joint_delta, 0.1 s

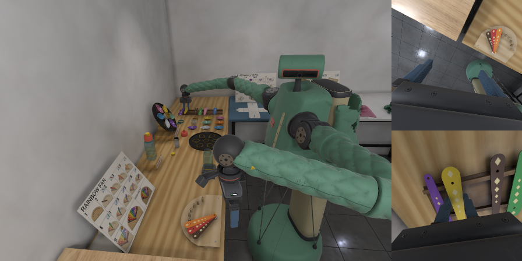R joints 78 79 -90 53 -85 79 -103, 630 -1022 39, 0 0 -100, -97 23 0, 30. L joints 9 99 10 112 105 -103 24, 556 613 383, 0 0 -100, 0 -100 0, 110. Torso joints 602. Base. Camera 668 1115 934, -5 -88 -47, -99 9 -7

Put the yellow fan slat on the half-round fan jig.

R518503494504496512502497 B500500500
